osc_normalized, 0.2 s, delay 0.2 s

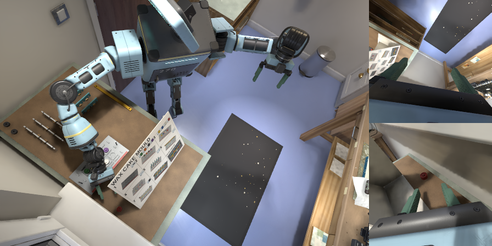R 620 -494 893, 86 8 -50, 9 -100 0, 54. L 402 325 1279, 29 -17 -94, 51 86 0, 110. Base. Camera 746 -341 1974, -32 28 -90, 32 93 18

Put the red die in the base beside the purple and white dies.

[0.091, 0.028, -0.022, -0.007, 0.000, 0.001, 0.02, 0.000, 0.000, 0.000, 0.000, 0.000, 0.000, -1.00, 0.000, 0.000, 0.000]
